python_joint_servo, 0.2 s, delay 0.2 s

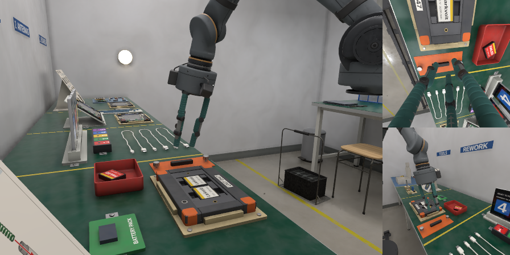R joints -6 26 33 110 3 29 -22, 616 -108 89, 23 -1 -97, 24 97 5, 42. Torso joints 742. Base. Camera 398 581 286, 26 -94 -22, -96 -27 0
arm.servo_j([-0.107, 0.460, 0.576, 1.919, 0.044, 0.504, -0.382])
arm.gripper.move(0.042)
torso.move(0.742)
base.move(0.000, 0.000, 0.000)

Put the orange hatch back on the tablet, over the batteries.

arm.servo_j([0.104, 0.188, 0.795, 1.546, -0.222, 0.897, -1.059])
